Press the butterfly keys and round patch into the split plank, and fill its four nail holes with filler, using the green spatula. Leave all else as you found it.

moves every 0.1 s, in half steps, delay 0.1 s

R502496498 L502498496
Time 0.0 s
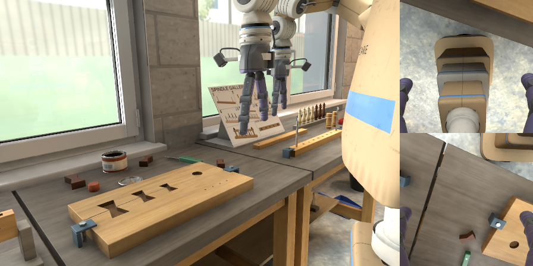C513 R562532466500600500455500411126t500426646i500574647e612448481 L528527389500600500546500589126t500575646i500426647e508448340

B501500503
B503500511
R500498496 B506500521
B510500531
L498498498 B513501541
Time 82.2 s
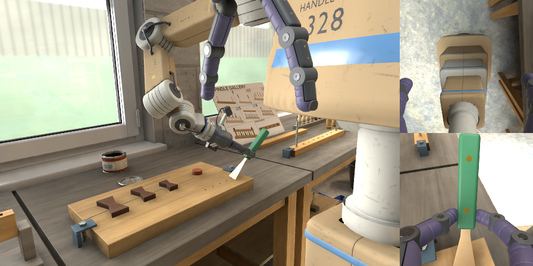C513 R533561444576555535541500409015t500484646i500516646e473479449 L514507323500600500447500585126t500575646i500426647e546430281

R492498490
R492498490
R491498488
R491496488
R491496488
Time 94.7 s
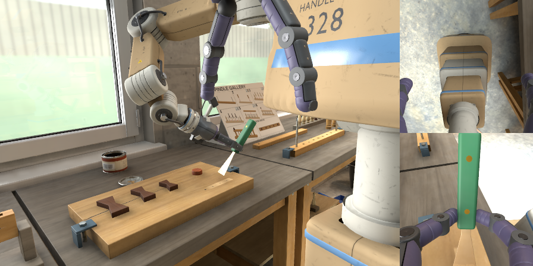C513 R524553437577554535541500409015t500484645i500516646e470473445 L514507323500600500447500585126t500575646i500426647e546430281

R502498500
R502498500
hold
hold
hold
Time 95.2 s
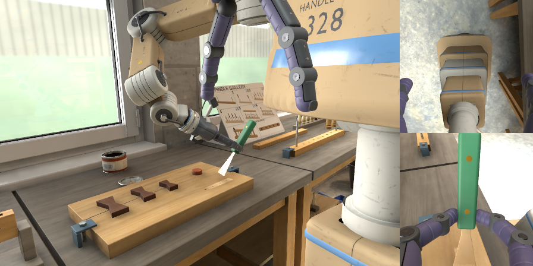C513 R524554437577554535541500409015t500484645i500516646e470473445 L514507323500600500447500585126t500575646i500426647e546430281

hold
hold
hold
hold
R502500500
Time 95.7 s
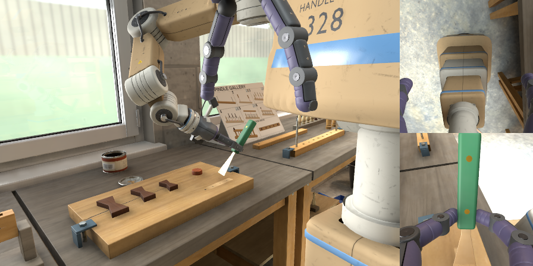C513 R524554437577554535541500409015t500484645i500516646e470473445 L514507323500600500447500585126t500575646i500426647e546430281

R500516498
R500532494
R502532494
R504522496
R502512494
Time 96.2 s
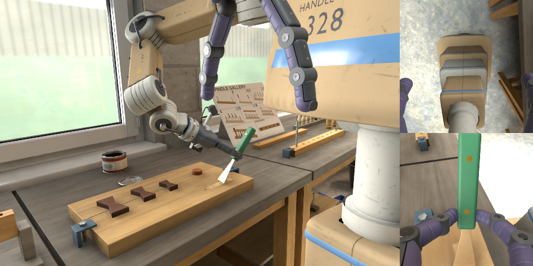C513 R523560436577554535541500409015t500484645i500516646e469478441 L514507323500600500447500585126t500575646i500426647e546430281

R498504492
R492500490
R489498489
R491498488
R493498488
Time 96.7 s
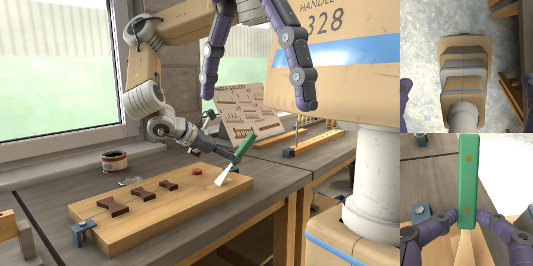C513 R521561434577554535541500409015t500484645i500516646e468478438 L514507323500600500447500585126t500575646i500426647e546430282

R492496490
R492496490
R493498488
R493498488
R492498490
